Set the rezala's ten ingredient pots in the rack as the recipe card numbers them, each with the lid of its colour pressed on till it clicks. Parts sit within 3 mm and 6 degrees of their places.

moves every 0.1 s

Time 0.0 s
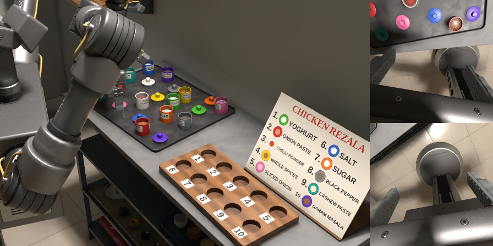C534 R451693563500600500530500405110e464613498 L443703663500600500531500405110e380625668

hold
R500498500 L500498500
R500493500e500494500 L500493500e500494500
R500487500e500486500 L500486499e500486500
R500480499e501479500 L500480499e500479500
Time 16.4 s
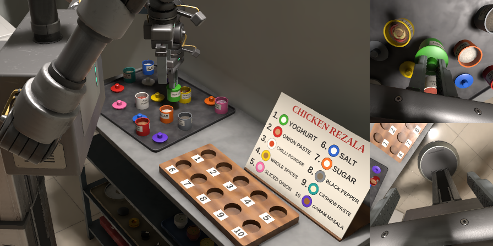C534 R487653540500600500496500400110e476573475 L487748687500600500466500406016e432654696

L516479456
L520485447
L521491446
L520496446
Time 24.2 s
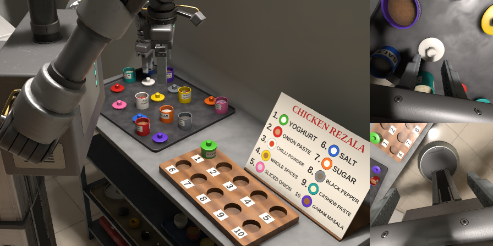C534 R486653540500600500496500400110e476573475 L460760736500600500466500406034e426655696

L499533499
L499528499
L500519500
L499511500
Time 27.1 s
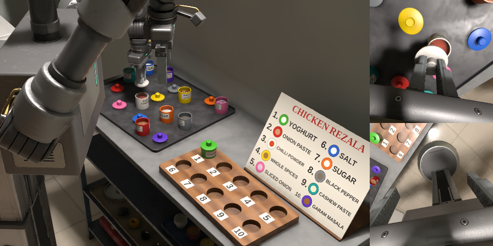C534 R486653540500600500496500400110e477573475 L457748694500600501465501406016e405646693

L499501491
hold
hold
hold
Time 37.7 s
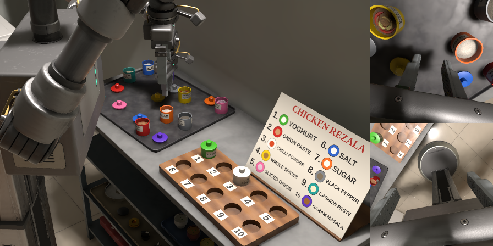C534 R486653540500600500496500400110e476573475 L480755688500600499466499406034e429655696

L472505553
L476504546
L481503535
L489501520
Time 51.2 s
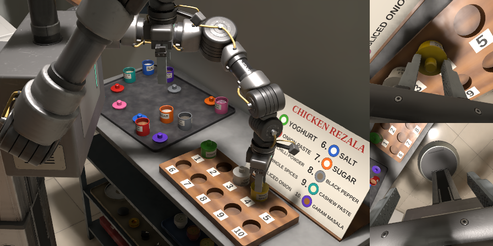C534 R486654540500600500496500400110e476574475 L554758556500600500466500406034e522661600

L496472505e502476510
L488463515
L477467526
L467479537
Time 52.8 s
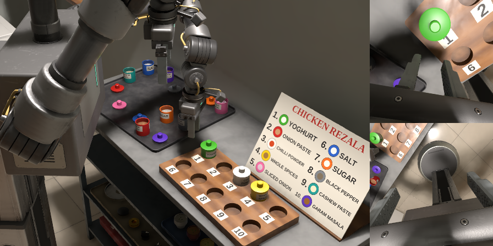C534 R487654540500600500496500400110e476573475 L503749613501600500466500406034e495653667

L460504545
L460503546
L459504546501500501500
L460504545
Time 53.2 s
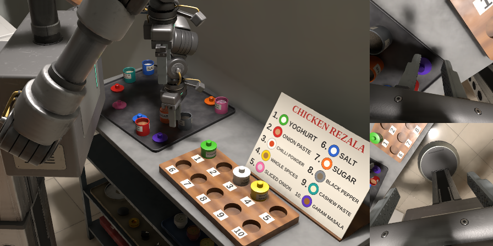C534 R487653540500600500496500400110e476574475 L488750631500600500466500406034e474654684

L460504545
L460504545
L460504546
L461504546
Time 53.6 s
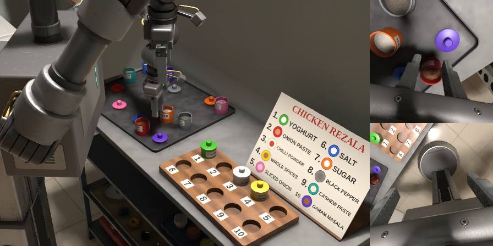C534 R487654540500600500496500400110e476574475 L472752648500600500466500406034e444656695

L460504546
L460504545
L460504545
L460504545e428500487
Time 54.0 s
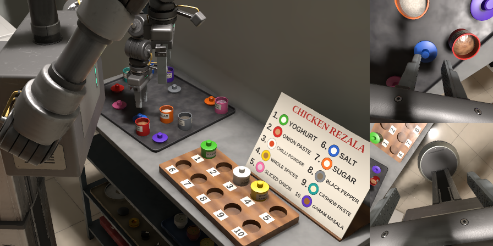C534 R486653540500600500496500400110e476574475 L457754666500600500466500406034e412656695

L460503545e434502483
L460504545
L462504544
L467503539
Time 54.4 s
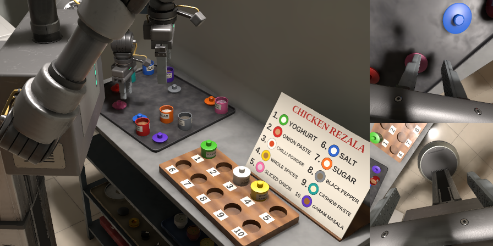C534 R486654540500600500496500400110e477573475 L441755683500600500466500406034e389655688

L475502529
L486501516
L495500506
hold
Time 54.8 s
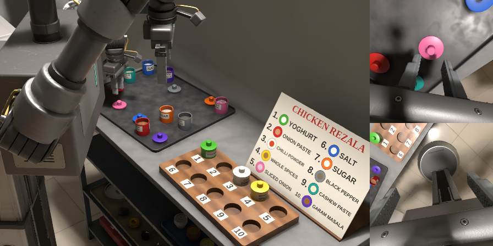C534 R486653540500600500496500400110e476573475 L434756691500600500466500406034e383654685

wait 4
L500500499
hold
hold
hold
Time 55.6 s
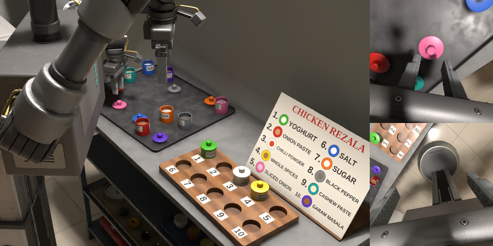C534 R486654540500600500496500400110e476573475 L434756691500600501466500406034e383654685

L500516500e502510501
L500531500e506519502
L500535501e509519503
L500528501e509513503
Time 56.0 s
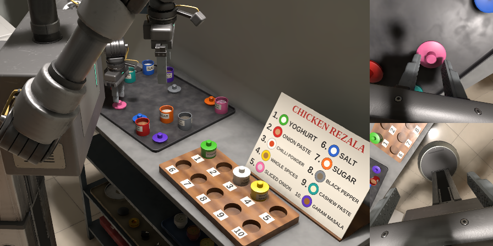C534 R486653540500600500496500400110e476573475 L434766691500600500466500406034e386659686

L500519500e505508502
L500512499e501508500
Le501504500
hold
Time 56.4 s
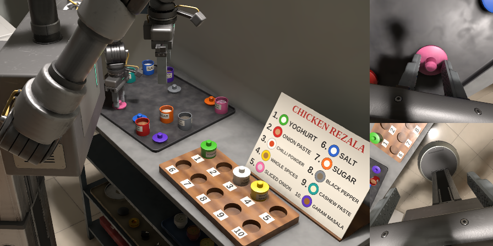C534 R486653540500600500496500400110e476573475 L435771691500600500466500406034e387662687

hold
L500500500
hold
L500500500500500500466
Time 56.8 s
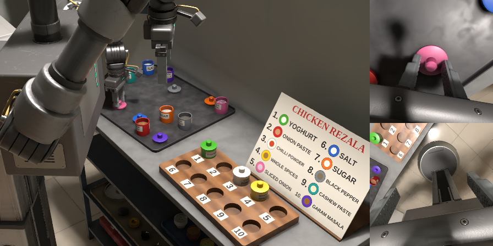C534 R487654540500600500496500400110e476573475 L434771691500600500466500406034e387662687

hold
hold
hold
hold
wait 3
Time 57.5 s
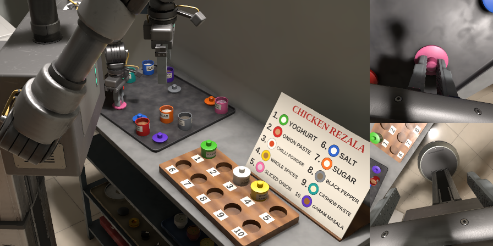C534 R486654540500600500496500400110e476573475 L434771691500600500466500406016e387662687

L506488499
L515476499
L530469497
L542471496
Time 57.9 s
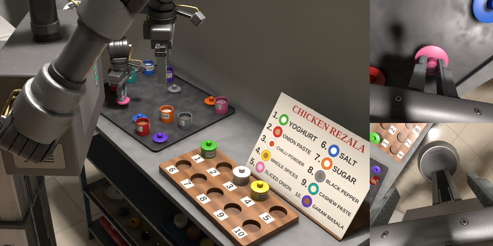C534 R486653540500600500496500400110e476573475 L440763691500600501466501406016e390659688

L552477495e541497515
L556482495e546501514
L558486495
L557488495
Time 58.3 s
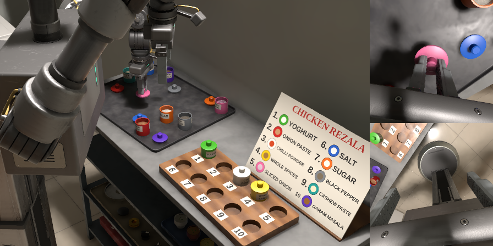C534 R487653540500600500496500400110e477573475 L460756689500600500466500406016e407658694

L557490495
L558491495
L558493495
L559494495500500499500
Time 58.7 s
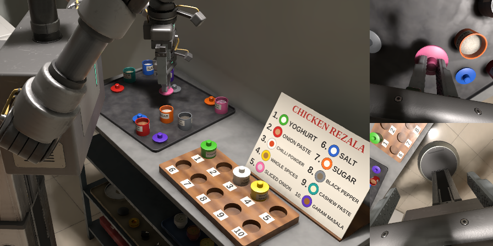C534 R486654540500600500496500400110e477573475 L483752688500600500466500406016e430655696

L558494495
L558494495
L558495495
L558496495
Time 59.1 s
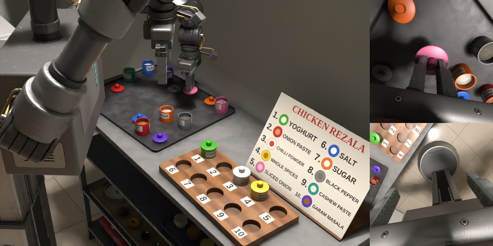C534 R486653540500600500496500400110e477573475 L505750686500600500466500406016e452653693

L559496495e555495480
L557496495e554495477
L549495496
L537496497
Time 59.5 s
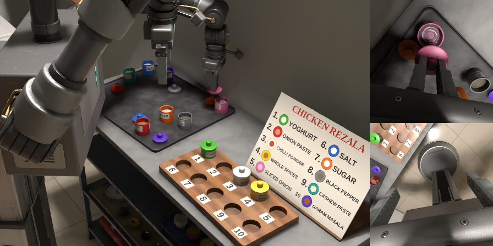C534 R487654540500600500496500400110e476573475 L527749684500600500466500406016e472651685

L520498498
hold
hold
hold
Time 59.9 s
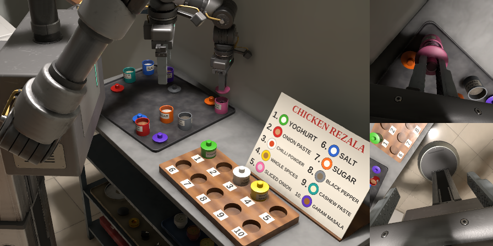C534 R487653540500600500496500400110e476573475 L532748684500600500466500406016e477651682

hold
hold
L500515500
L499529501
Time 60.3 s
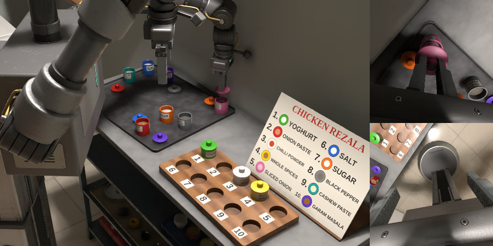C534 R487653540500600500496500400110e476573475 L532750684500600500466500406016e477652682

L499531501
L500521500
L500515499
L499513499
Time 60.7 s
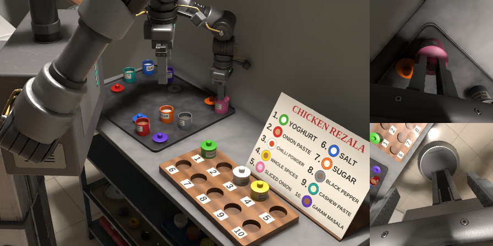C534 R487654540500600500496500400110e476573475 L532760684500600500466500406016e480657680

L499512500
L500515500
L500516500
L500514501
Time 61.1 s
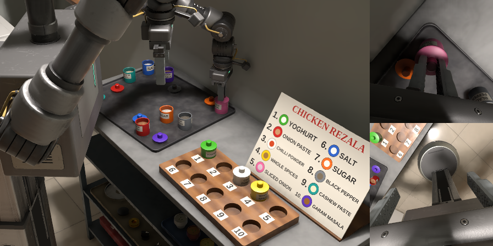C534 R485653539500600500496500400110e477573475 L532760684501600501466501406016e480658680

L499507501
L499498501499500501500
L499486501
L500475500e496484504
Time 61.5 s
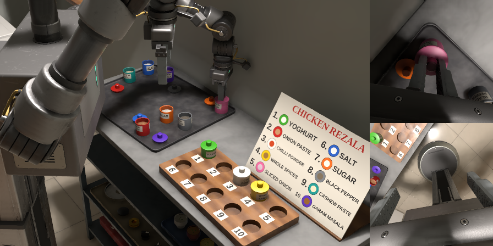C534 R487654540500600500496500400110e476573475 L532759684500600500466500406016e479657681

L499476499
L498487498
hold
hold
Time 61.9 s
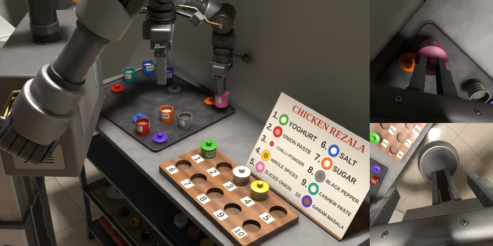C534 R486653540500600500496500400110e476573475 L531752683500600500466500406016e478653681

hold
hold
hold
hold
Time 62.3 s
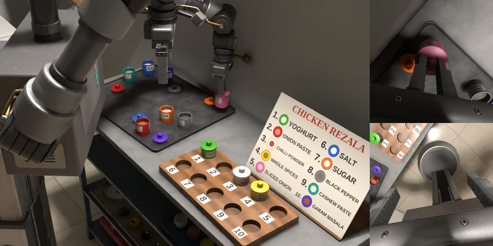C534 R487653540500600500496500400110e476573475 L532753684500600500466500406016e478653681

hold
hold
hold
hold
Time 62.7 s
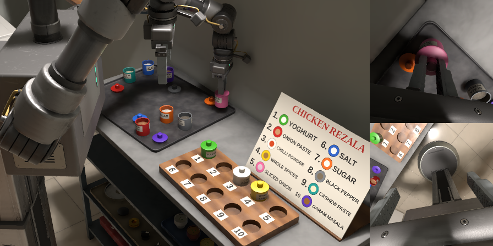C534 R487654540500600500496500400110e476573475 L532753684500600500466500406016e478653681

hold
hold
L502490488
L503482476
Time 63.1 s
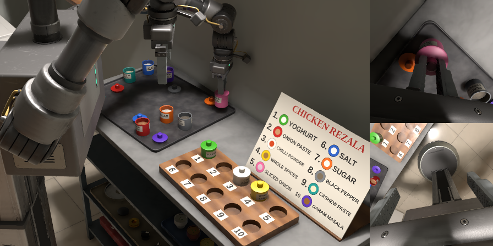C534 R486653540500600500496500400110e476573475 L532752683500600500466500406016e478653681

L506478458
L506481447
L507485439
L507488438e521492484
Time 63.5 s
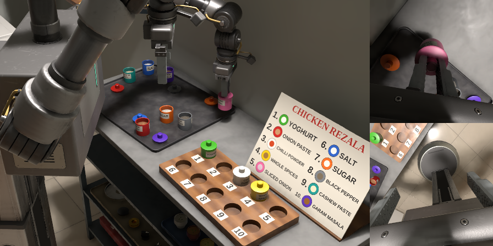C534 R486653540500600500496500400110e476573475 L534745665501600501466501406016e481650679

L506491437
L505492438
L503494438
L503494438
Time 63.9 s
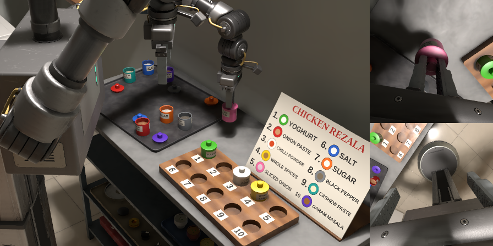C534 R487654540500600500496500400110e477573475 L536742641501600501466501406016e490648672

L502494437e529498470
L502495437e530495467
L501495436e531490462
L501495437e530489459
